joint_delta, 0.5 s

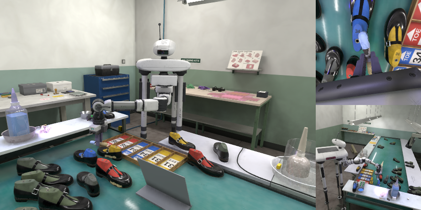R joints 5 95 89 74 84 91 35, 693 -421 832, -2 -4 -100, -92 40 0, 14. Torso joints 522. Base. Camera 1774 -180 1326, -97 8 -24, 8 100 2

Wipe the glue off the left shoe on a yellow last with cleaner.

R486476493443496489694487 B500500500
